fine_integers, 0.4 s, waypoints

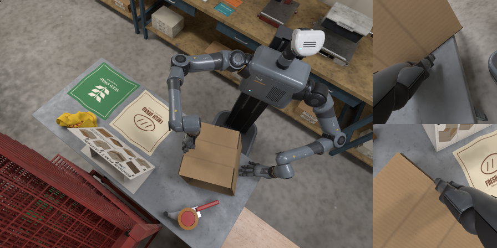R 543 -184 262, -17 70 -70, 15 -68 -72, 28, tips 58 103 74, 33 143 96, 6 153 101, -22 144 96. L 441 184 8, -4 16 -99, -23 96 16, 26, tips 58 -104 74, 33 -139 101, 6 -153 100, -22 -145 97. Base. Camera 921 -151 1299, -40 -13 -91, -45 89 7
54268,-18375,26165,-23282,-2620,1276,2824,5782,10310,7384,3335,14290,9606,560,15278,10079,-2185,14391,9648,44101,18388,785,3588,-30902,-2556,2614,5754,-10354,7384,3286,-13920,10098,560,-15316,10046,-2190,-14460,9702,0,0,0

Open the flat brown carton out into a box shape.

54001,-17283,26019,-23403,-2635,1257,2761,5761,10321,7384,3335,14190,9706,560,15329,10138,-2186,14296,9743,44112,18387,672,3575,-30861,-2444,2618,5758,-10353,7382,3294,-14282,9629,560,-15233,10232,-2234,-14453,9707,-2,0,3
